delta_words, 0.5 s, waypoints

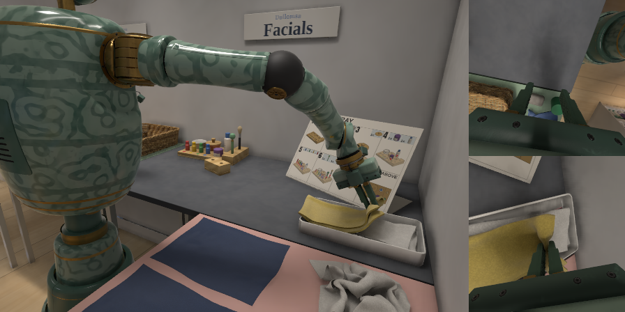R 374 357 673, 44 86 -26, 74 -51 -43, 8. L -443 256 1121, 0 100 2, -50 1 -87, 49. Base. Camera 448, 0 31 95, 100 -1 0

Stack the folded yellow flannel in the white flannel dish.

R right 29 down 25 near 25 tipaway 0 close 3 L right 0 B500500500
